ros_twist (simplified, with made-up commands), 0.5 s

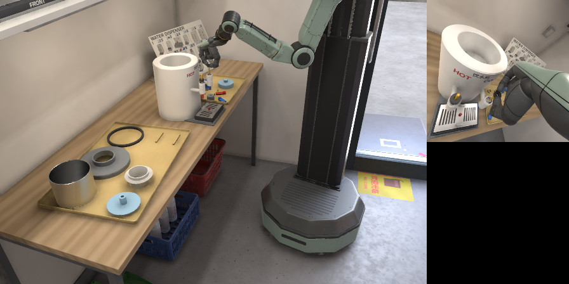R 296 -479 1033, -2 -4 -100, -37 -93 4, 7, tips 22 37 128, 24 72 130, 8 53 78, -13 50 69. Base. Camera 1676 371 1683, -71 -44 -55, -50 86 -4

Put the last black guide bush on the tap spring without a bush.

twist: {linear: {x: 0.000, y: -0.001, z: -0.025}, angular: {x: 0.00, y: 0.00, z: 0.00}}
gripper: {position: 0.000}
thumb: {thumb_x: 0.000, thumb_y: 0.000, thumb_z: 0.000}
index: {index_x: 0.000, index_y: 0.000, index_z: 0.000}
middle: {middle_x: 0.000, middle_y: 0.000, middle_z: 0.000}
ring: {ring_x: 0.000, ring_y: 0.000, ring_z: 0.000}
cmd_vel: {linear: {x: 0.000, y: 0.000}, angular: {z: 0.000}}
